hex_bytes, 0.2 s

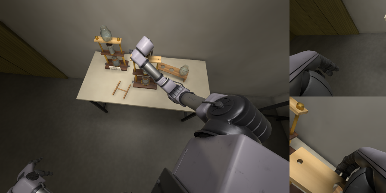R -1 583 553, 1 100 1, 9 -1 100, 53, tips 16 12 124, 23 80 125, 5 80 126, -14 80 122, -34 74 109. L -600 737 -144, 0 100 0, 81 0 -59, 96, tips 15 12 123, 26 -105 124, 5 -106 125, -16 -106 122, -40 -102 103. Base. Camera 932, 0 92 39, 100 0 0

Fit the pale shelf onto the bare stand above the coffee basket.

7F27F58108008008009A8800800800800800800800800800800800800800800800800800800800800800000800800800800800800800800800800800800800800800800800800
